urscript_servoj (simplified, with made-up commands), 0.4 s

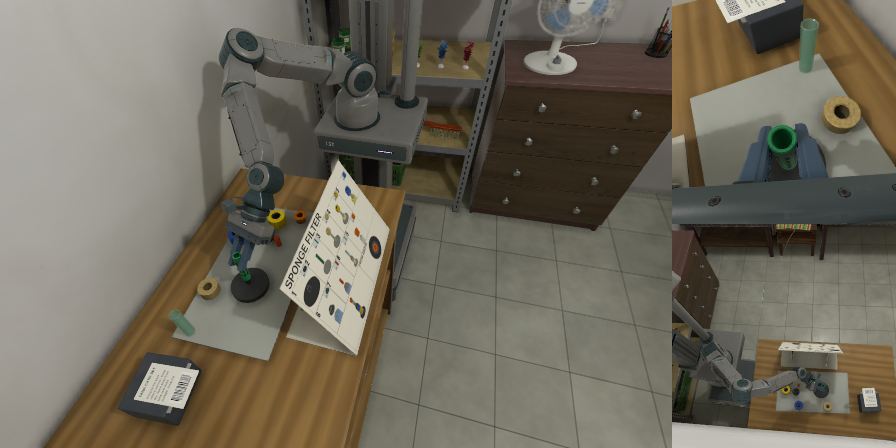R joints 45 61 58 99 59 -42 92, 744 -99 123, 71 -18 -69, -23 -97 1, 20. Torso joints 553. Base. Camera 1116 361 824, -60 -28 -75, -33 94 -9
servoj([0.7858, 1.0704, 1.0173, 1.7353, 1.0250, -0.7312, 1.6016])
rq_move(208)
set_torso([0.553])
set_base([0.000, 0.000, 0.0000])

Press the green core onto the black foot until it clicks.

servoj([0.7763, 1.1048, 1.0010, 1.7303, 0.9765, -0.7348, 1.6319])
rq_move(226)
set_base([0.000, 0.000, -0.0004])
